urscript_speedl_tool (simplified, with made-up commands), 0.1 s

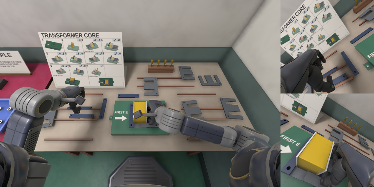R 46 554 254, -19 98 -1, 2 1 100, 29, tips 16 16 107, 16 76 108, 6 45 63, -10 43 56, -22 42 51. L -270 480 276, 0 100 0, 1 0 -100, 28, tips 16 -17 106, 16 -77 107, 7 -44 74, -10 -40 66, -22 -39 60. Base. Head 0 55. Camera 592, 0 82 57, 100 0 0

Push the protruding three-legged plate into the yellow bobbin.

right: speedl(in_tool([-0.012, 0.009, -0.023, 0.00, 0.00, 0.00]), a=5)
right: rq_move(177)
right: set_thumb([0.000, 0.000, 0.000])
right: set_index([0.000, 0.000, 0.000])
right: set_middle([0.000, 0.000, 0.000])
right: set_ring([0.000, -0.013, 0.042])
right: set_little([-0.011, 0.008, -0.008])
left: speedl(in_tool([0.000, 0.000, 0.000, 0.00, 0.00, 0.00]), a=5)
left: rq_move(180)
left: set_thumb([0.000, 0.000, 0.000])
left: set_index([0.000, 0.000, 0.000])
left: set_middle([0.000, 0.000, 0.000])
left: set_ring([0.000, 0.000, 0.000])
left: set_little([0.000, 0.000, 0.000])
set_base([0.000, 0.000, 0.00])
set_head([0.00, 0.00])
